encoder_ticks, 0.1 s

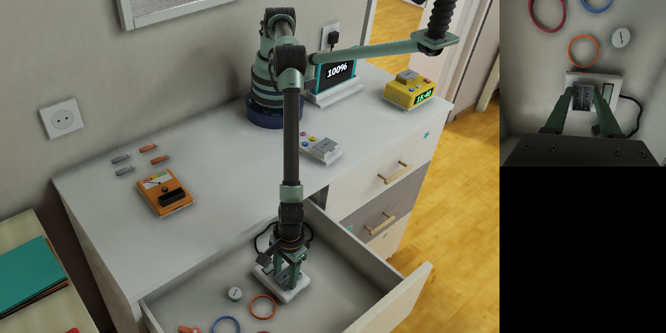R joints -63 78 66 36 -130, 226 435 661, -1 -1 -100, 21 -98 1, 41. Camera 580 908 1535, -36 -66 -66, -88 48 0
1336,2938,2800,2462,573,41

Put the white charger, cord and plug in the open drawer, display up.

1335,2949,2790,2460,573,31
